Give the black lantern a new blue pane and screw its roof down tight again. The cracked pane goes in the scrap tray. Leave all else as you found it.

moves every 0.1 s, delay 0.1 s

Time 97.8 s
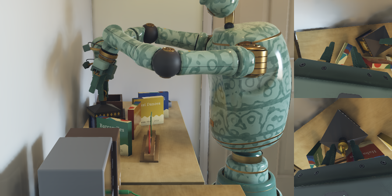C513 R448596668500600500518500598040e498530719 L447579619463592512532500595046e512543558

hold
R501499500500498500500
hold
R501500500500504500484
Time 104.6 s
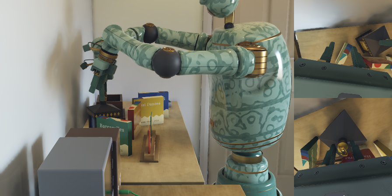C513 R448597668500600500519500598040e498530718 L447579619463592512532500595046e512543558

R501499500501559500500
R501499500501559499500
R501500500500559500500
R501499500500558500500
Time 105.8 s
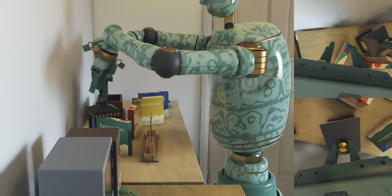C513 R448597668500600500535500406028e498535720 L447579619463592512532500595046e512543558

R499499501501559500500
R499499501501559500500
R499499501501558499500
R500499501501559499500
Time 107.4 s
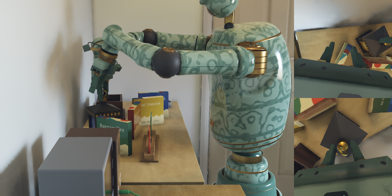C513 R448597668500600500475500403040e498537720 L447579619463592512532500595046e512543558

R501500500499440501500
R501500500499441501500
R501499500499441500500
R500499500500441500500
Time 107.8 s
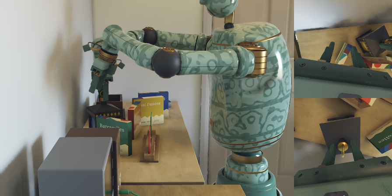C513 R448597668500600500558500419040e498535720 L447579619463592512532500595046e512543558

R501499500500441501500
R501500500499441501500
R501499500499441500500
R500499500499441500500
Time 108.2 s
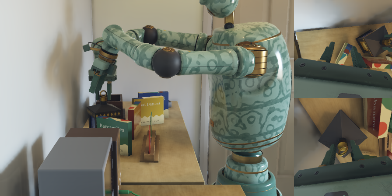C513 R448597668500600500600500492040e498533719 L447579619463592512532500595046e512543558

R500499500499441500500
R501500500499440500500
R501499500500440501500
R501500500500441501500
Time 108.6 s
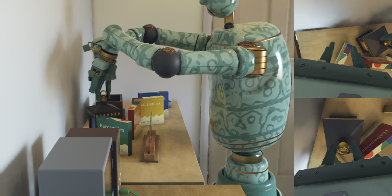C513 R448597668500600500570500571040e498532719 L447579619463592512532500595046e512543558

R501499500499441500500
R500499500499445500500
R500499500500465500500
R501500500500487500500
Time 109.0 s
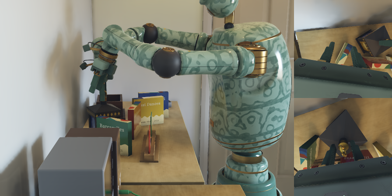C513 R448597668500600500497500600040e498531719 L447579619463592512532500595046e512543558

R501499500500498500500
hold
hold
R501500500500500500460
hold
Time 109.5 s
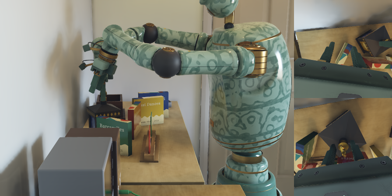C513 R448597668500600500492500600040e498530718 L447579619463592512532500595046e512543558

hold
hold
R501499500500504500500
R501500500501524500500
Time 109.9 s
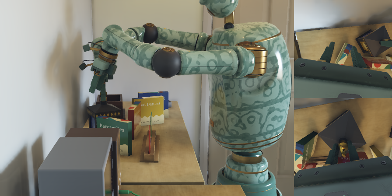C513 R448597668500600500491500600026e498530718 L447579619463592512532500595046e512543558

R501501499501542500500
R501503499501540500500
R501505499501528500500
R501507500501521500500
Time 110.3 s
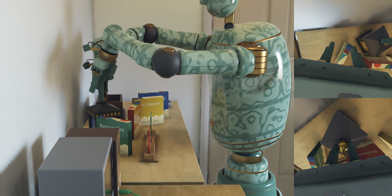C513 R448597668500600499536501593026e498531719 L447579620463592512532500595046e512543558

R501509500501521500500 L500500500
R501509499501528499500
R501509499501537499500
R501509499501542499500
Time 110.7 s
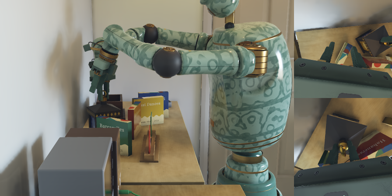C513 R448597668499600499566501575026e498532719 L447579620463592512532500595046e512543558

R501509499501542499500
R500509499501542498500
R500509499501543498500
R500509499501542498500
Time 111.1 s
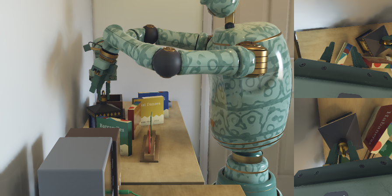C513 R448597668499600500597501523026e498532719 L447579620463592512532500595046e512543558

R500509499501542498500
R500509499500543499500
R500509499500543499500
R500509499500542499500
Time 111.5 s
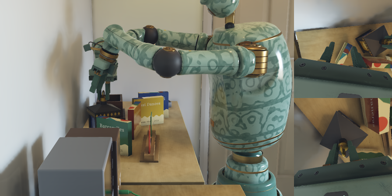C513 R448597668499600500592501461026e498533720 L447579620463592512532500595046e512543558

R500509499500542499500
R500508499500542498500e499512501
R499500500500497500500e500499500
hold
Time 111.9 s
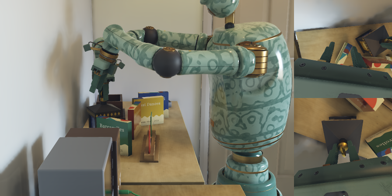C513 R448597668499600500554501416026e498535720 L447579620463592512532500595046e512543558

hold
hold
hold
R500503500500500500500
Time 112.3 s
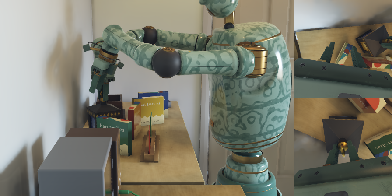C513 R448597668499600500566501425026e498534720 L447579619463592512532500595046e512543558

R500505500500504500500
R500508500500510500500
R500510500500515500500
R501510501500513500500
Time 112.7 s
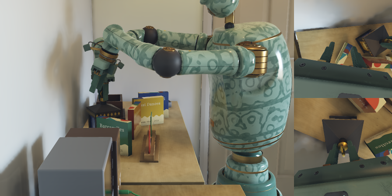C513 R448597668498600500563501422026e498534720 L447579619463592512532500595046e512543558

R501510501
hold
hold
R501505501500504498524
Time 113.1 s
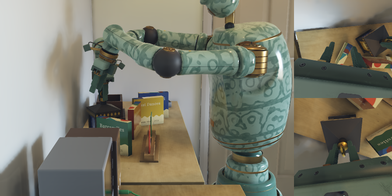C513 R447597668497600500557502418026e498534720 L447579619463592512532500595046e512543558

R501499501
R500484500
R501469500500502501500
R502464500499503503500
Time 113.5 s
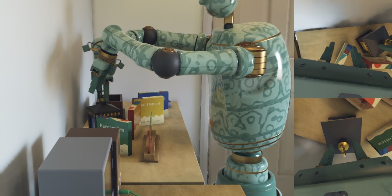C513 R447596668499600500555501416050e498533720 L447579620464592512532500595046e512543558

R502465501498504506500
R504470502496506510500
R508474502495508513500
R511476503494510515500
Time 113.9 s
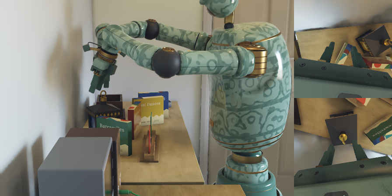C513 R448581668490599498549503413050e501525725 L447579619463592512532500595046e512543558

R512479503493509514500
R513482503494507511500
R512485504496505507500
R508491502
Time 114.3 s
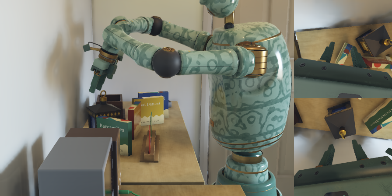C513 R453572669469595491537503407050e506522737 L447579619463592512532500595046e512543558

R503498501500500501500
hold
hold
hold
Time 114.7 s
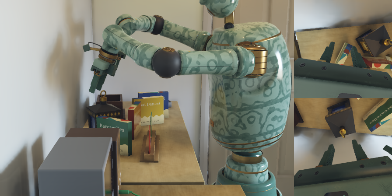C513 R455570670466594490536503407050e507521739 L447579619463592512532500595046e512543558

hold
hold
hold
hold
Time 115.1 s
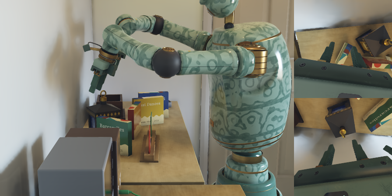C513 R455570670466594490536503407050e507521739 L447579619463592512532500595046e512543558

hold
hold
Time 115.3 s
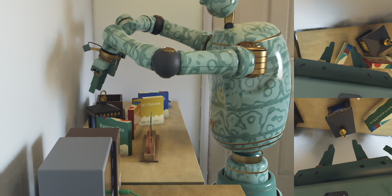C513 R455570670466594490536503407050e507521739 L447579619463592512532500595046e512543558

hold
hold
hold
R501499500
done
